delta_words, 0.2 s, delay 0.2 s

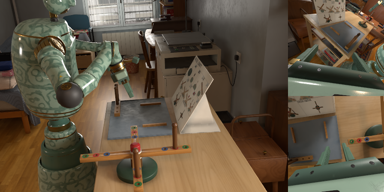R -89 481 1229, 33 94 5, 13 0 -99, 40. L -209 539 1828, 51 47 -72, -78 -11 -62, 110. Base. Camera 1486, -2 38 93, 100 6 0

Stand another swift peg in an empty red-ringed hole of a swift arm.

R left 23 down 14 away 103 ccw 14 open 1 L right 0 B500500500
